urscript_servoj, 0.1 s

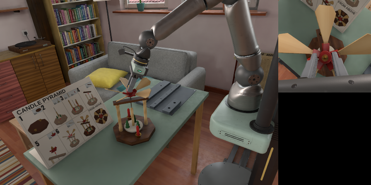R joints -34 15 12 106 -7 35 4, 442 384 248, 31 29 -91, 70 -71 1, 31. Torso joints 479. Base. Camera -89 950 642, 57 -67 -48, -79 -61 -7
servoj([-0.5862, 0.2624, 0.2093, 1.8513, -0.1135, 0.6033, 0.0767])
rq_move(184)
set_torso([0.479])
set_base([0.000, 0.000, 0.0000])

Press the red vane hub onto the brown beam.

servoj([-0.5751, 0.2150, 0.2181, 1.8503, -0.0951, 0.6498, 0.0618])
